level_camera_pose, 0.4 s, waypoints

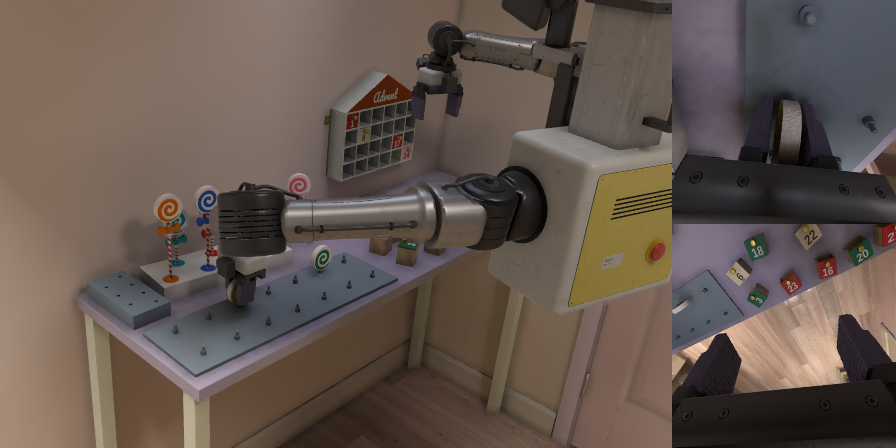R 269 416 1624, 0 100 0, 87 0 50, 94. L -145 727 1239, 0 100 0, 72 0 -70, 24. Base. Camera 764, 3 41 91, 100 -7 0
R567604656500600500587500550094 L464682560500600500572500430024 B500500500

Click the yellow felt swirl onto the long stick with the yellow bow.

L464681560500600500572500430009
